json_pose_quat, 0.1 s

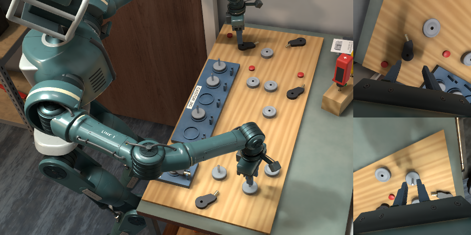R 597 -240 88, 0 -1 -100, -43 -90 0, 24. L 556 433 91, 6 0 -100, 1 -100 0, 55. Base. Camera 598 -1096 1390, -15 64 -75, 99 9 -12
{"right": {"position": [0.597, -0.240, 0.088], "rotation": [0.003, 0.975, -0.222, 0.003], "gripper": 0.024}, "left": {"position": [0.556, 0.433, 0.091], "rotation": [0.001, -1.000, -0.007, -0.028], "gripper": 0.055}, "base": [0.000, 0.000, 0.000]}

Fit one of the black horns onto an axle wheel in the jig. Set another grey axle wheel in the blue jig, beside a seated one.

{"left": {"position": [0.567, 0.450, 0.070], "rotation": [0.009, -0.998, -0.045, -0.038]}}
